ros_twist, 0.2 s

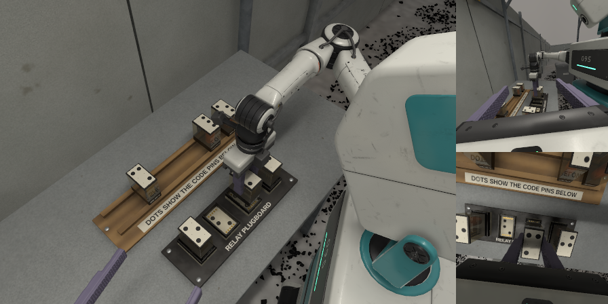R 335 -221 110, 0 0 -100, -37 -93 0, 44. L 384 114 322, -9 -99 -7, -99 9 5, 128. Base. Camera 236 230 878, 18 -55 -81, -94 -35 2

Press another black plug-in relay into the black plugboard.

right_twist: {linear: {x: 0.000, y: 0.001, z: -0.004}, angular: {x: 0.00, y: 0.00, z: 0.00}}
right_gripper: {position: 0.034}
left_twist: {linear: {x: 0.000, y: 0.000, z: 0.000}, angular: {x: 0.00, y: 0.00, z: 0.00}}
left_gripper: {position: 0.128}
cmd_vel: {linear: {x: 0.000, y: 0.000}, angular: {z: 0.00}}
